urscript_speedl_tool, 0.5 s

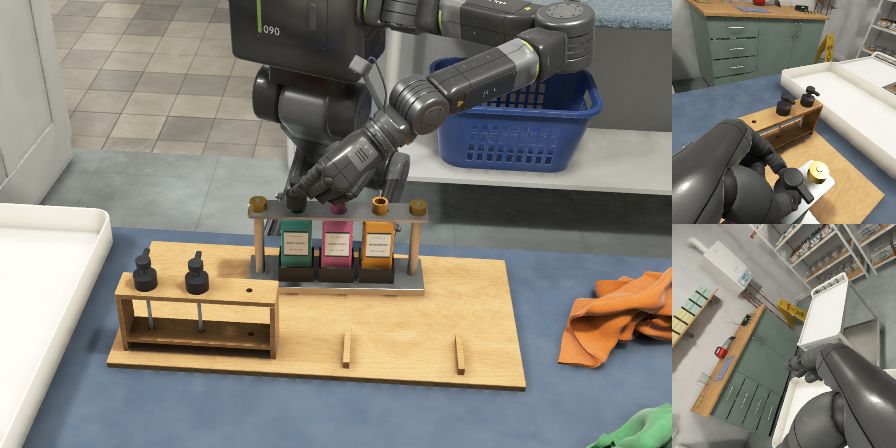R -408 396 1275, 15 18 -97, -98 17 -12, 96, tips 15 -12 123, 21 106 124, 4 106 125, -13 107 122, -28 104 102. L -35 736 1113, -65 71 27, 38 0 92, 2, tips 16 -35 124, 16 -59 125, 7 -45 62, -10 -43 56, -22 -42 51. Base. Camera 933, 2 59 81, 100 -3 0

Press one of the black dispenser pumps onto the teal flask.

speedl(in_tool([0.000, -0.001, -0.004, 0.00, 0.00, 0.00]), a=5) # right
rq_move(0) # right
set_thumb([0.000, 0.000, 0.000]) # right
set_index([0.000, 0.000, 0.000]) # right
set_middle([0.000, 0.000, 0.000]) # right
set_ring([0.000, 0.000, 0.000]) # right
set_little([0.000, 0.000, 0.000]) # right
speedl(in_tool([-0.026, 0.003, 0.026, 0.00, 0.00, 0.00]), a=5) # left
rq_move(255) # left
set_thumb([-0.004, 0.001, -0.001]) # left
set_index([0.000, 0.000, 0.000]) # left
set_middle([0.000, 0.000, 0.000]) # left
set_ring([0.000, 0.000, 0.000]) # left
set_little([0.000, 0.000, 0.000]) # left
set_base([0.000, 0.000, 0.000])
